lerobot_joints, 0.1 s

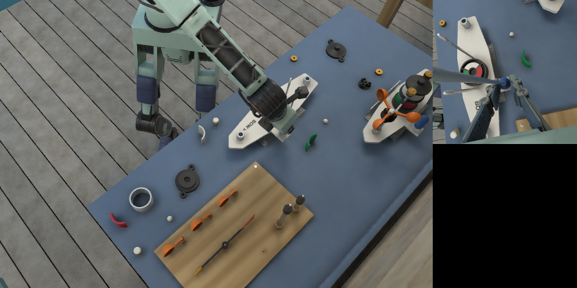R joints -11 48 43 90 -7 55 -95, 358 425 105, -34 27 -90, 60 80 1, 23. Torso joints 378. Base. Camera 926 316 1004, -46 -8 -88, -17 99 0
{"j1.pos": -11.2, "j2.pos": 48.4, "j3.pos": 43.2, "j4.pos": 89.6, "j5.pos": -6.8, "j6.pos": 54.9, "j7.pos": -95.0, "grip.pos": 17, "t1.pos": 378.0, "forward.pos": 0.0, "left.pos": 0.0, "turn_left.pos": 0.0}

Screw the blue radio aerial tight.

{"j1.pos": -11.1, "j2.pos": 39.3, "j3.pos": 39.0, "j4.pos": 103.4, "j5.pos": 0.8, "j6.pos": 36.4, "j7.pos": -74.2, "grip.pos": 9, "t1.pos": 377.6, "forward.pos": -0.1, "left.pos": 0.1, "turn_left.pos": 0.0}
